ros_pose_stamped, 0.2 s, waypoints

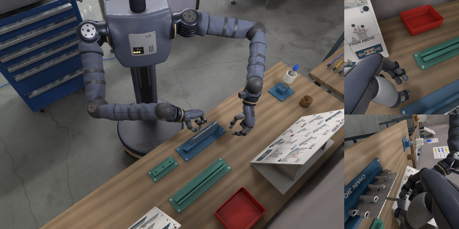R 511 188 127, 49 43 -75, -57 82 10, 0, tips 18 37 106, 20 53 108, 7 44 68, -10 41 61, -21 40 55. L 540 337 113, -2 -56 -83, -91 -32 24, 16, tips 15 -31 124, 24 -63 126, 6 -63 125, -10 -40 66, -21 -39 59. Camera 1023 -75 1051, -55 14 -82, 22 98 1
right_pose: {position: {x: 0.5108, y: 0.1882, z: 0.1273}, orientation: {x: -0.264, y: 0.899, z: 0.149, w: 0.317}}
right_gripper: {position: 0.0000}
right_thumb: {thumb_x: 0.0178, thumb_y: 0.0367, thumb_z: 0.1064}
right_index: {index_x: 0.0195, index_y: 0.0534, index_z: 0.1083}
right_middle: {middle_x: 0.0067, middle_y: 0.0436, middle_z: 0.0684}
right_ring: {ring_x: -0.0098, ring_y: 0.0411, ring_z: 0.0607}
right_little: {little_x: -0.0214, little_y: 0.0400, little_z: 0.0552}
left_pose: {position: {x: 0.5396, y: 0.3374, z: 0.1133}, orientation: {x: 0.800, y: -0.523, z: 0.152, w: 0.252}}
left_gripper: {position: 0.0164}
left_thumb: {thumb_x: 0.0152, thumb_y: -0.0313, thumb_z: 0.1242}
left_index: {index_x: 0.0237, index_y: -0.0626, index_z: 0.1257}
left_middle: {middle_x: 0.0059, middle_y: -0.0628, middle_z: 0.1248}
left_ring: {ring_x: -0.0097, ring_y: -0.0399, ring_z: 0.0660}
left_little: {little_x: -0.0215, little_y: -0.0388, little_z: 0.0595}

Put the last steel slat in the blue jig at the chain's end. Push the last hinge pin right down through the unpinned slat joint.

right_pose: {position: {x: 0.5130, y: 0.1875, z: 0.1151}, orientation: {x: -0.264, y: 0.899, z: 0.149, w: 0.317}}
right_gripper: {position: 0.0004}
right_thumb: {thumb_x: 0.0176, thumb_y: 0.0377, thumb_z: 0.1047}
right_index: {index_x: 0.0199, index_y: 0.0507, index_z: 0.1068}
right_middle: {middle_x: 0.0067, middle_y: 0.0436, middle_z: 0.0686}
right_ring: {ring_x: -0.0099, ring_y: 0.0406, ring_z: 0.0610}
right_little: {little_x: -0.0210, little_y: 0.0400, little_z: 0.0552}
left_pose: {position: {x: 0.5397, y: 0.3361, z: 0.1131}, orientation: {x: 0.800, y: -0.523, z: 0.152, w: 0.252}}
left_gripper: {position: 0.0160}
left_thumb: {thumb_x: 0.0153, thumb_y: -0.0317, thumb_z: 0.1243}
left_middle: {middle_x: 0.0059, middle_y: -0.0629, middle_z: 0.1248}
left_ring: {ring_x: -0.0098, ring_y: -0.0397, ring_z: 0.0660}
left_little: {little_x: -0.0213, little_y: -0.0388, little_z: 0.0596}
